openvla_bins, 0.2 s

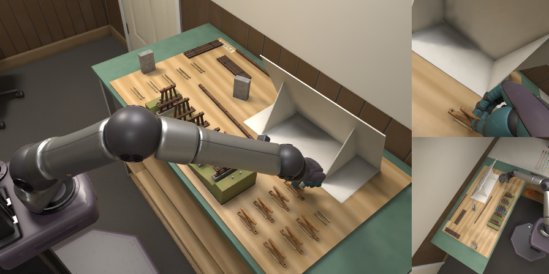R 265 135 962, 1 67 74, 81 -44 39, 1, tips 15 39 125, 22 55 125, 5 55 124, -10 40 66, -21 39 59. Base. Camera 861, 0 -67 -74

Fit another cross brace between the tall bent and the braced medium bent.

128 119 117 128 128 128 0 128 128 128 128 128 128 128 128 128 128 128 128 128 128 128 128 128 128
